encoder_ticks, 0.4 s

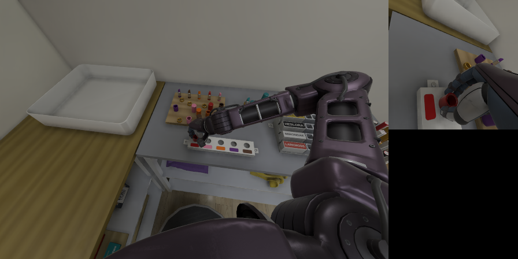R joints 92 53 -120 130 35 -49 74, 421 -101 36, -2 3 -100, 89 46 0, 17, tips 13 23 104, 21 51 106, 6 53 105, -8 36 47, -18 35 42. Torso joints 617. Head -14 54. Camera 121 -20 528, 56 -14 -81, -25 -97 0
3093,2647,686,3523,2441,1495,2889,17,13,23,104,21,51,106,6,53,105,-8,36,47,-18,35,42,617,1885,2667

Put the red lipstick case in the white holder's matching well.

3080,2644,687,3517,2428,1496,2893,2,14,36,101,19,43,103,5,49,103,-8,36,47,-18,35,42,617,1885,2667
